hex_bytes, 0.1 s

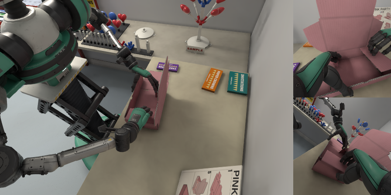R -102 693 405, 13 94 33, 30 -35 89, 38, tips 15 22 125, 21 74 125, 4 74 125, -13 74 122, -27 76 109. L -90 705 585, -3 81 -58, -98 9 18, 96, tips 15 17 121, 21 -110 122, 2 -115 122, -8 -101 122, -28 -109 99. Base. Camera 773, -9 79 61, 99 11 0

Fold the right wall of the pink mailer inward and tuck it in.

8027F581E80880880295B8008008008008008008008008008008008008008008008038017FD8008008000008008008008008008008008008007FA7E87F8800800800800800800
